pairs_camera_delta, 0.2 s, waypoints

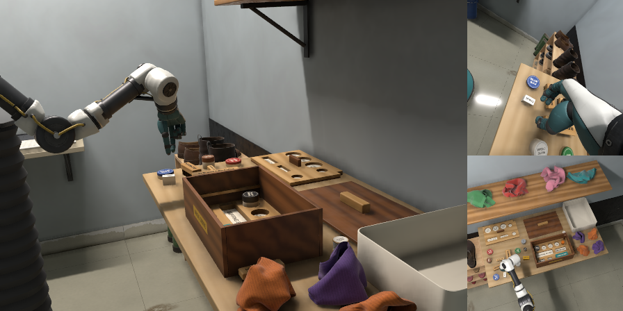R -196 -19 1400, 9 98 15, -2 -15 99, 33, tips 15 23 124, 24 71 125, 7 71 125, -10 40 66, -21 39 60. Base. Camera 476, -6 -96 -27

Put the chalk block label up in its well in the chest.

position x=-10 y=+26 z=+37 rotation rx=-1.5 ry=-4.1 rz=+0.0 grip=+1 thumb thumb_x=-1 thumb_y=+0 thumb_z=+0 middle middle_x=+0 middle_y=+0 middle_z=+0 ring ring_x=+0 ring_y=+0 ring_z=+0 little little_x=+0 little_y=+0 little_z=+0 | base forward=+0 left=+0 turn_left=+0.0
